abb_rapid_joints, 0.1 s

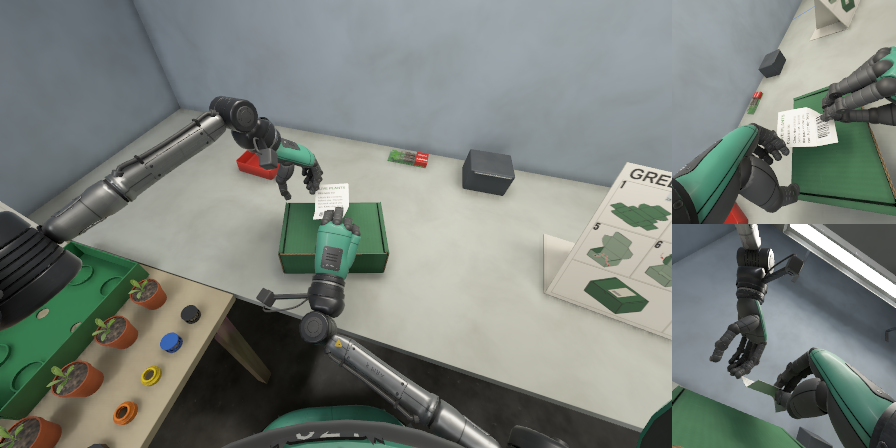R joints 7 8 -52 93 -101 -67 104, 485 -23 146, 92 -18 -35, 32 -15 94, 0, tips 15 43 123, 23 53 125, 6 49 124, -10 43 56, -22 42 51. L joints 65 28 -61 77 74 -66 -25, 566 52 150, -1 7 -100, -44 90 7, 42, tips 15 -18 124, 22 -75 125, 4 -75 125, -13 -76 122, -27 -78 109. Torso joints 304. Base. Head -3 46. Camera 109 -4 575, 64 -4 -77, -5 -100 0
T_ROB_R: MoveAbsJ [6.7,8.2,-51.6,93.1,-101.5,-67.3,103.6], vmax, fine, tool0;
T_ROB_R: g_MoveTo 0.0;
T_ROB_R: Set_thumb [15.4,42.8,123.4];
T_ROB_R: Set_index [23.0,52.5,125.0];
T_ROB_R: Set_middle [5.9,49.1,124.5];
T_ROB_R: Set_ring [-10.5,43.3,55.5];
T_ROB_R: Set_little [-22.3,42.2,50.9];
T_ROB_L: MoveAbsJ [64.8,27.9,-61.3,77.5,74.1,-66.2,-25.0], vmax, fine, tool0;
T_ROB_L: g_MoveTo 41.8;
T_ROB_L: Set_thumb [14.9,-18.4,124.0];
T_ROB_L: Set_index [21.7,-75.0,125.3];
T_ROB_L: Set_middle [4.2,-75.4,125.2];
T_ROB_L: Set_ring [-12.6,-75.8,121.7];
T_ROB_L: Set_little [-27.3,-77.7,109.0];
Set_torso [303.6];
Set_base [0.0,0.0,0.0];
Set_head [-3.0,46.1];

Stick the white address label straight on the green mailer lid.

T_ROB_R: MoveAbsJ [6.7,8.3,-51.6,93.1,-101.4,-67.2,103.6], vmax, fine, tool0;
T_ROB_R: Set_thumb [11.1,51.8,119.6];
T_ROB_R: Set_index [21.5,46.2,122.2];
T_ROB_R: Set_middle [5.7,45.3,122.5];
T_ROB_R: Set_ring [-10.2,42.7,55.6];
T_ROB_R: Set_little [-21.9,42.3,50.9];
T_ROB_L: MoveAbsJ [64.4,29.4,-60.6,78.0,74.9,-66.5,-26.2], vmax, fine, tool0;
T_ROB_L: Set_thumb [15.0,-18.1,124.0];
T_ROB_L: Set_index [20.6,-74.9,125.3];
T_ROB_L: Set_middle [4.2,-74.8,125.2];
T_ROB_L: Set_ring [-12.7,-76.4,121.7];
T_ROB_L: Set_little [-27.2,-77.5,109.0];
